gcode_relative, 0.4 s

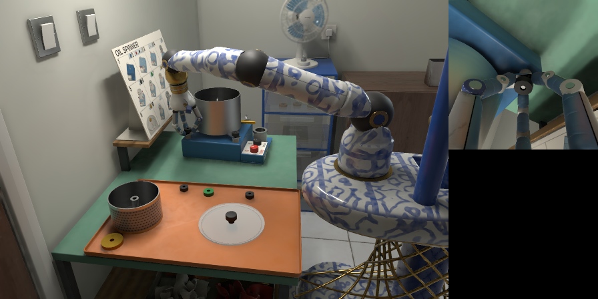R 631 -174 108, -7 -12 -99, 100 1 -7, 28, tips 0 -21 147, 19 11 147, -19 11 147. Base. Camera 280 945 594, 17 -88 -44, -98 -18 -4

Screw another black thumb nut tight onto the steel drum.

G91 G1 X-0.1 Y-0.7 Z-0.2 A0.0 B0.0 C-36.9 S19.3
M100 (thumb) 0.0 0.0 -0.4
M100 (index) -0.1 0.3 -0.1
M100 (middle) 5.0 -2.3 -0.4
